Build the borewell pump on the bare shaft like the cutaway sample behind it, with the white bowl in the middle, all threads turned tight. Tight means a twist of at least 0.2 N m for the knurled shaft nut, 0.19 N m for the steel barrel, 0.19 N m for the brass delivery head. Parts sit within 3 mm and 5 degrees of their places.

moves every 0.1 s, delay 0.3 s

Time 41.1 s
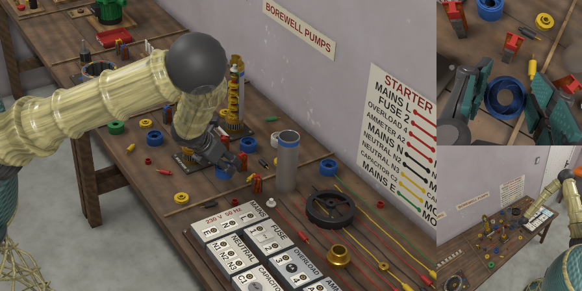C536 R503790629544579543570501428051e486654527

R483455520e464454521
R480457524
R477460526
R475463528
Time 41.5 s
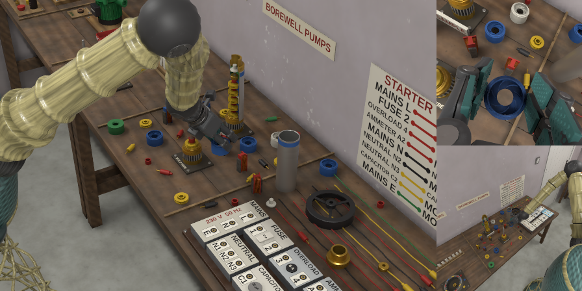C536 R501773632544579543570501428051e474634530

R475468529e461466532
R477471528e460469532
R479478525e469479526
R482489520e483490520
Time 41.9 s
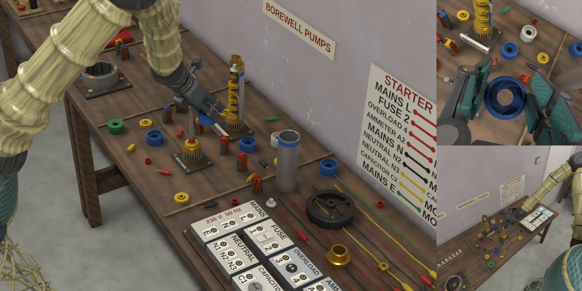C536 R490753644544579543570500428051e458617541

R488501514e498500514
R495510507e512509506
R498511502500499500500
hold
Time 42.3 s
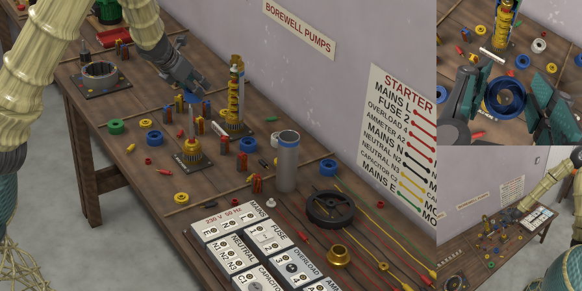C536 R482743654544579543570500428051e444607553

R499501500
hold
hold
hold
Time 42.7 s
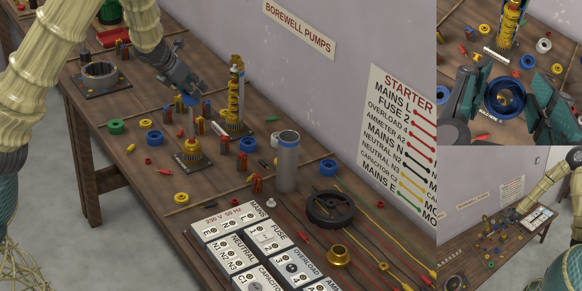C536 R480747657544579543570500429051e448610555

R500505499
R499510499
R500512499
R501512500
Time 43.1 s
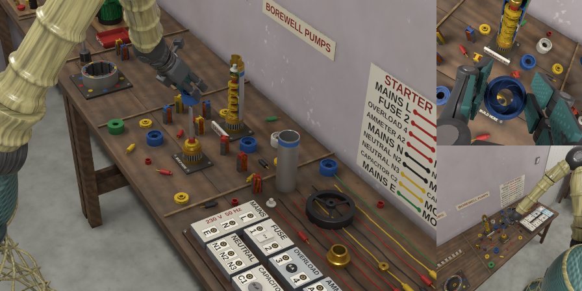C536 R480747657544579543570500429051e448610555

R499512500
R499511500
R500512500
R500511500
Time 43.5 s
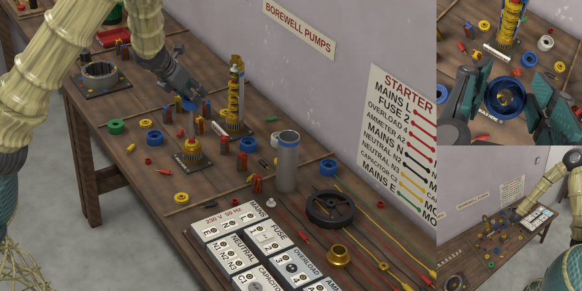C536 R480752656544579543570500429051e454614556

R500511500e509509504
R499511500e509509505
R499512500e510510504
R500512500
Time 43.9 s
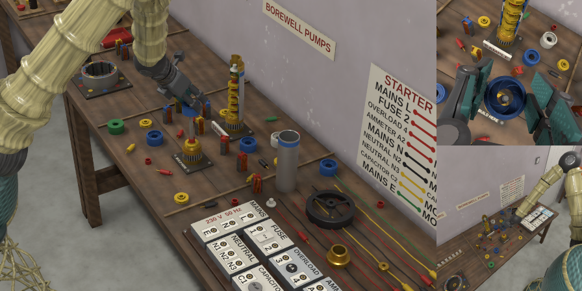C536 R480757656544579543570500429051e459619556

R500512500
R499511500
R499511500
R500512500
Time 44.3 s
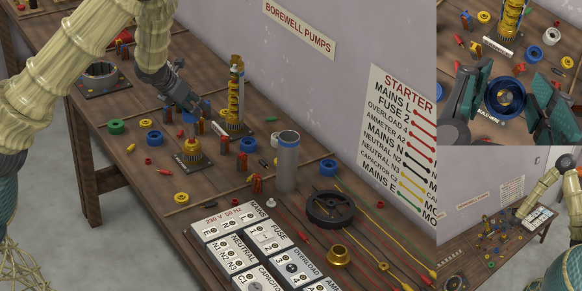C536 R480763656544579543570500429051e463623558

R500512500
R500511500
R500512500e508509506
R499512501
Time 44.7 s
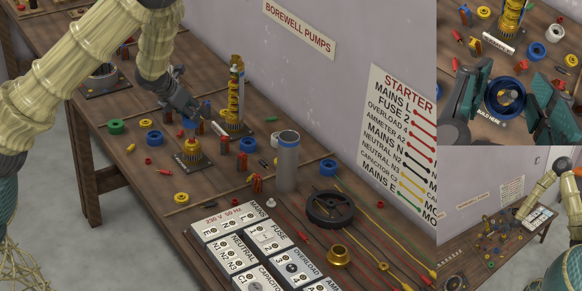C536 R480767656544579543570500429051e468628559

R499511501
R499511500
R500511499
R500512500
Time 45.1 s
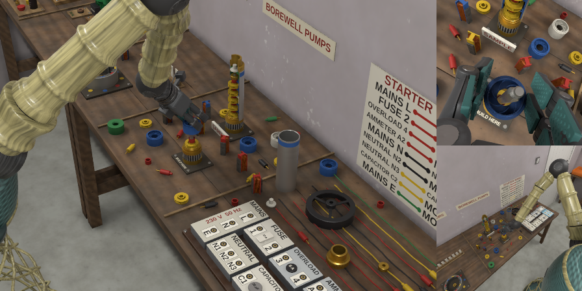C536 R480773656544579543570500429051e472632562

R500512500
R499512500
R499512500
R500512500e506510505
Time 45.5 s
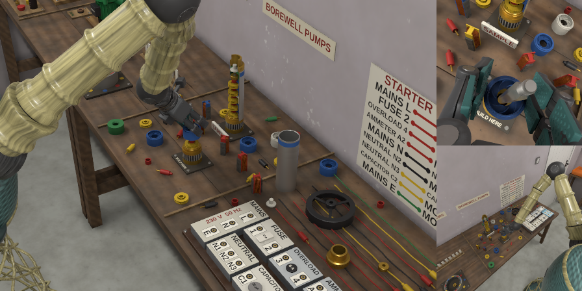C536 R480778656544579543570500429051e476637563

R500511500e505509505
R499510500e505509504
Re504507502
R500502500
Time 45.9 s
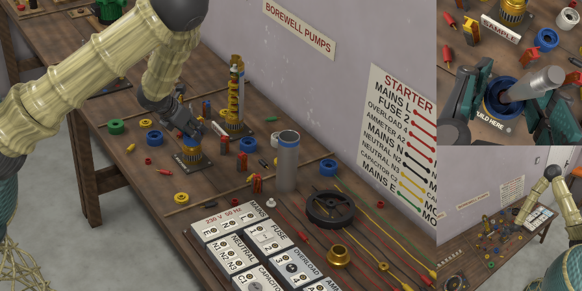C536 R480784656544579543570500429051e479642565

hold
hold
R500502501500500500515
hold
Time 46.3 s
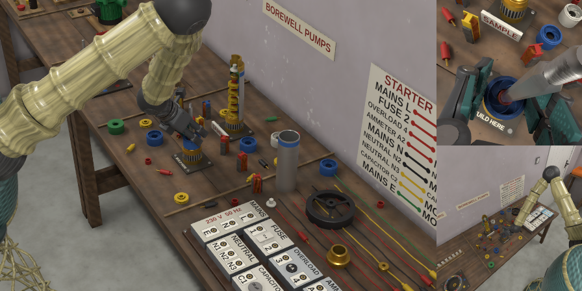C536 R480786656544579543570500429051e480644565

hold
R500499500
R496494496
R490487490
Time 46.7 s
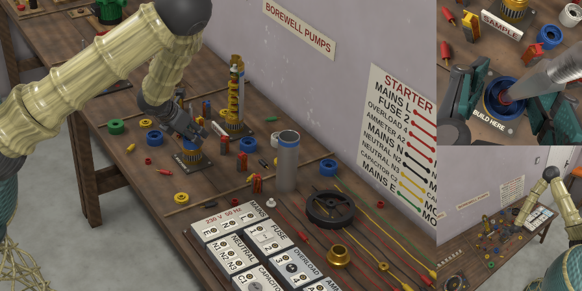C536 R480786656544579543570500429059e481645566

R484479484e489480485
R479472479e483474481
R479467480
R484463485
